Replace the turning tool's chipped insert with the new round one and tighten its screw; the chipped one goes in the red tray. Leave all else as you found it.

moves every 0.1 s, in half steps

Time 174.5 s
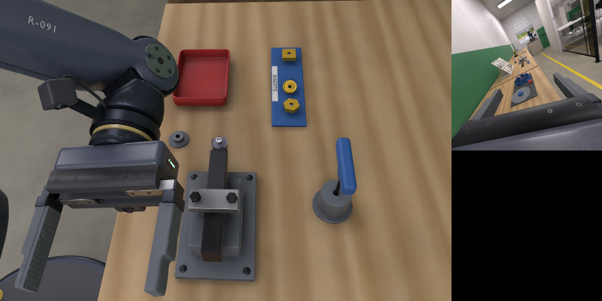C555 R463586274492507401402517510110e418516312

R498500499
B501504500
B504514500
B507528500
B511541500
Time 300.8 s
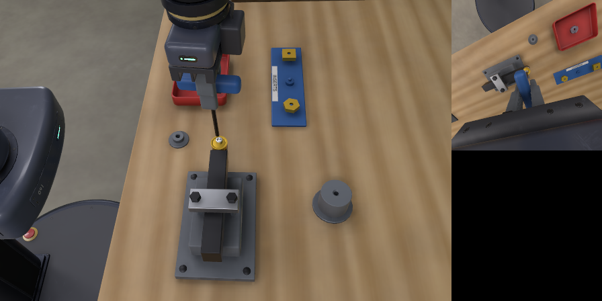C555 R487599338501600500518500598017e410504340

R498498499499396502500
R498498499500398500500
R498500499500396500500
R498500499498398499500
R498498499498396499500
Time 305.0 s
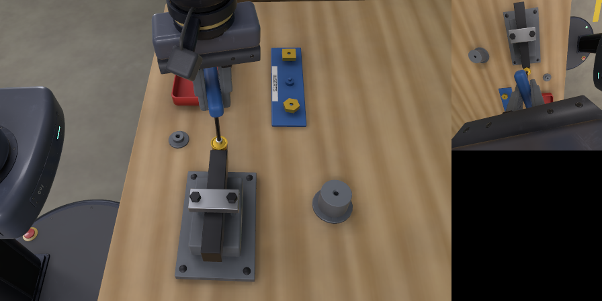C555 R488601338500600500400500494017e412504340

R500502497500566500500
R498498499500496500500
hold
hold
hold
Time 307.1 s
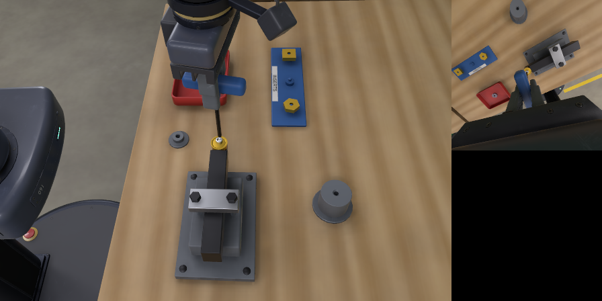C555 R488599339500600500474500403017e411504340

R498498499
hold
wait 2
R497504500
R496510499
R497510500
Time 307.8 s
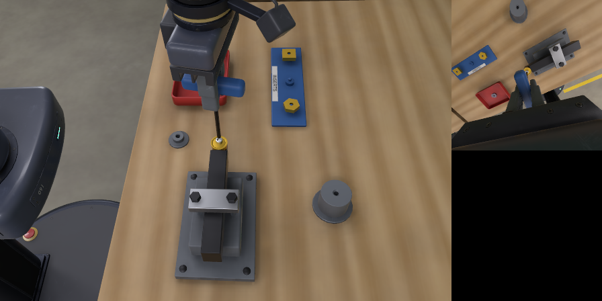C555 R488600339500600500475500403017e411504340

R498508499
hold
hold
hold
R498500499500514500500
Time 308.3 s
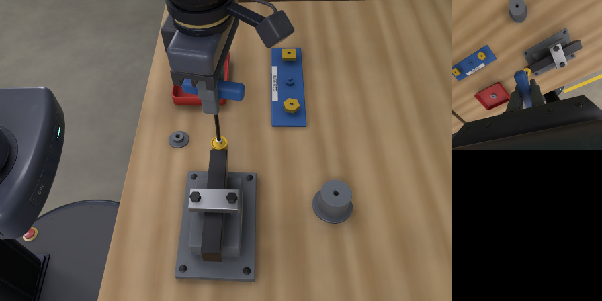C555 R488601339500600500475500403017e412504340

R498502499500542500500
R500504500500560500500
R500502500500564500500
R500502500500566500500
R498498499501566498500
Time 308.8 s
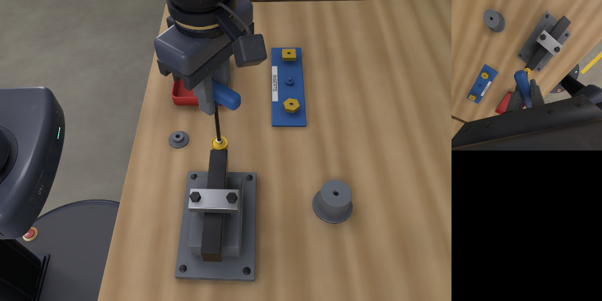C555 R488602339500600500431499428017e412504340

R498500499501568498500
R498498499500492500500
hold
hold
hold
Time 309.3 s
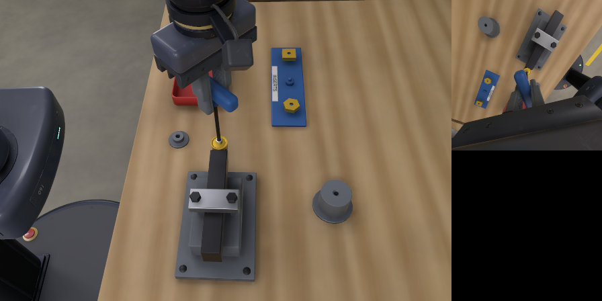C555 R488602339500600500425500434017e412504340

hold
R498490499500498500500
R497482500500492500500
R497484500500474500500
R500494500500452500500
R501498498500438500500
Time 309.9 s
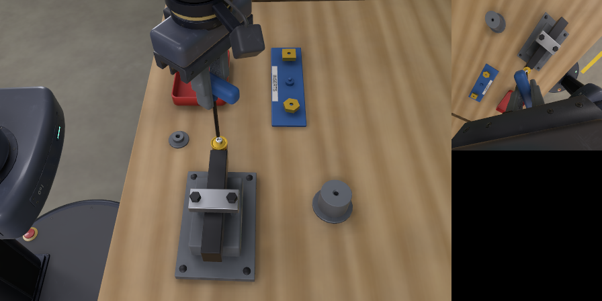C555 R487599339500600500435500424017e411504340

R498500499500436500500
R498498499500450500500
R498498499500468500500
R498500499500484500500
R498500499500494500500
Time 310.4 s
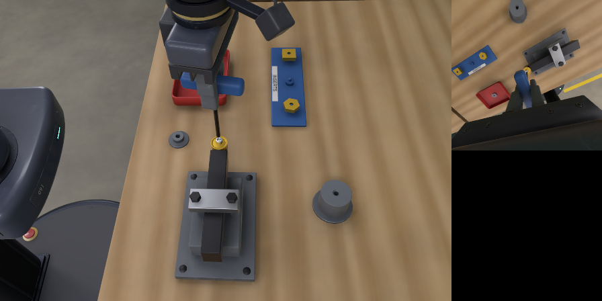C555 R488599339500600500474500403017e411504340

hold
hold
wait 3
R497504500
R497508500
R498508499
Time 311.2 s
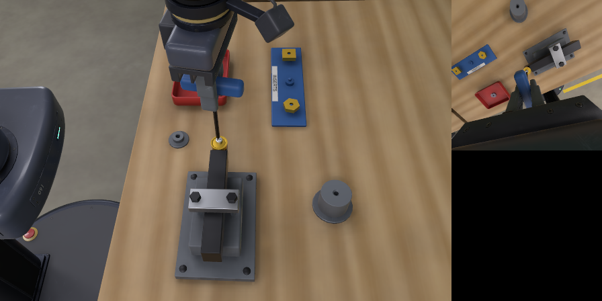C555 R487600339500600500475500403017e411504340

R498506499
R498504499
hold
hold
R500500500500514500500
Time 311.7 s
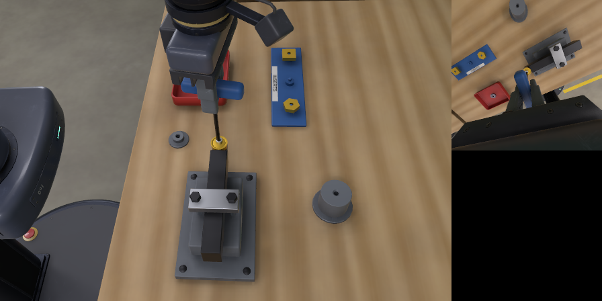C555 R487601339500600500474500403017e412504340

R500502500500542500500
R500502500501560498500
R498502499501566498500
R498502499500566500500
R500500500500566500500
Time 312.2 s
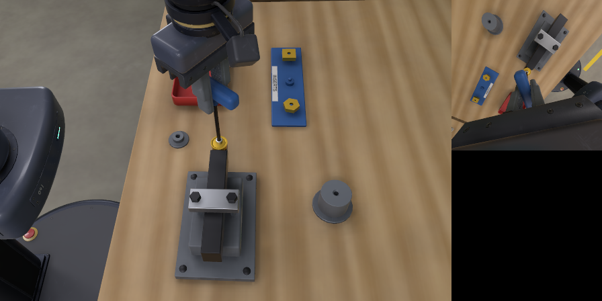C555 R488601339500600499426500432017e412504340

R499500502500566500500
R498500499500564500500
R498502499501566498500
R498498499500492500500
hold
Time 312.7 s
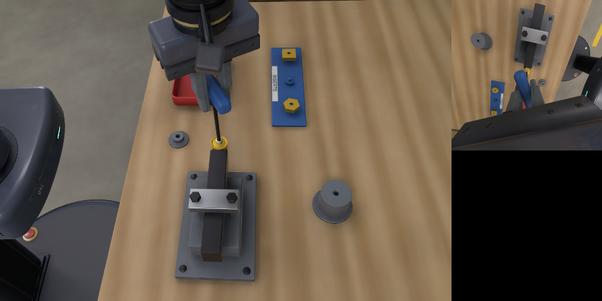C555 R488601339500600499411500454017e412504341

hold
hold
hold
R498486499500506500500
R500474500500518500500
R508472496501546498500
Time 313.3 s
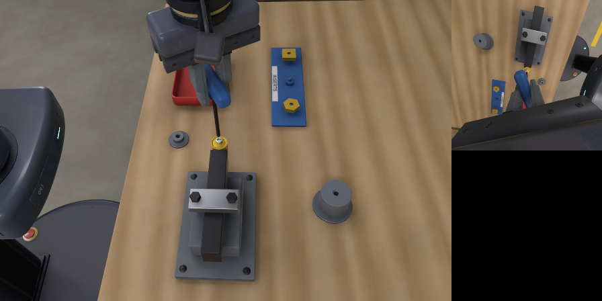C555 R488599339500600499409500459017e411504341

R518480491501574498500
R527488486500594500500
R537494483500606500500
R544500481501608498500
R545502480501608498500
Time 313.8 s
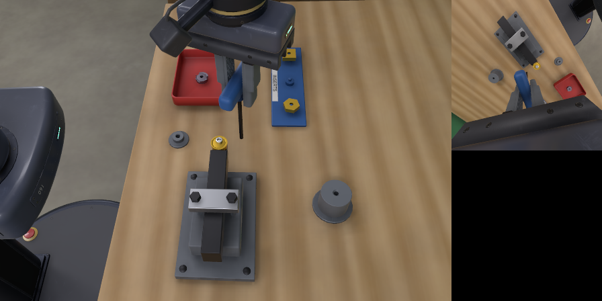C555 R497596335500600499415500552017e417506339

R542502480501608498500
R542502480501608498500
R542502480501608498500
R542504480500608500500
R542504480500608500500
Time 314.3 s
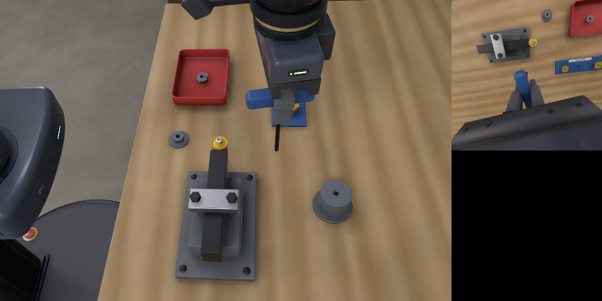C555 R509597329499600499499501600017e428511337

R543504479501608498500
R545504480500610497500
R544506481498610499500
R544510481500610500500
R542516480501608498500
